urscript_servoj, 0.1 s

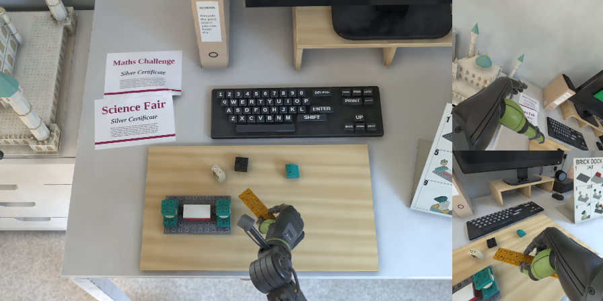R joints -7 27 -20 130 -10 -75 95, 423 -207 108, 45 38 -81, 64 -77 -1, 8, tips 15 29 124, 16 59 125, 7 44 65, -10 42 58, -22 41 53. L joints 11 53 19 115 76 -61 67, 497 328 391, 40 -83 -38, -89 -45 6, 96, tips 15 12 123, 21 -106 124, 4 -106 125, -13 -107 122, -28 -104 102. Torso joints 429. Base. Camera 5 -183 1395, 41 5 -91, 2 -100 -5
servoj([-0.1254, 0.4763, -0.3447, 2.2655, -0.1788, -1.3145, 1.6606]) # right
rq_move(235) # right
set_thumb([0.015, 0.029, 0.124]) # right
set_index([0.016, 0.059, 0.125]) # right
set_middle([0.007, 0.044, 0.065]) # right
set_ring([-0.010, 0.042, 0.058]) # right
set_little([-0.022, 0.041, 0.053]) # right
servoj([0.1895, 0.9263, 0.3320, 2.0057, 1.3317, -1.0661, 1.1766]) # left
rq_move(0) # left
set_thumb([0.015, 0.012, 0.123]) # left
set_index([0.021, -0.106, 0.124]) # left
set_middle([0.004, -0.106, 0.125]) # left
set_ring([-0.013, -0.107, 0.122]) # left
set_little([-0.028, -0.104, 0.102]) # left
set_torso([0.429])
set_base([0.000, 0.000, 0.0000])

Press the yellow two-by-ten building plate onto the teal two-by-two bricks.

servoj([-0.0585, 0.5173, -0.3914, 2.2638, -0.0514, -1.2679, 1.5671]) # right
rq_move(255) # right
set_thumb([0.015, 0.033, 0.122]) # right
set_index([0.016, 0.055, 0.123]) # right
set_middle([0.007, 0.044, 0.064]) # right
set_ring([-0.011, 0.042, 0.058]) # right
set_little([-0.021, 0.041, 0.053]) # right
set_base([0.000, 0.000, 0.0001])
